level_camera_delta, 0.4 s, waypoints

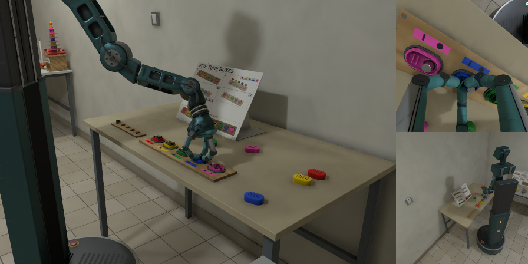R 13 475 1105, -2 100 3, -64 -4 77, 12, tips 0 -14 137, 12 7 137, -13 7 136. Base. Camera 495, 0 32 95, 100 0 0

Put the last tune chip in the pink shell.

R500494500500500500501t500500500i501500500m500500500 B500500500
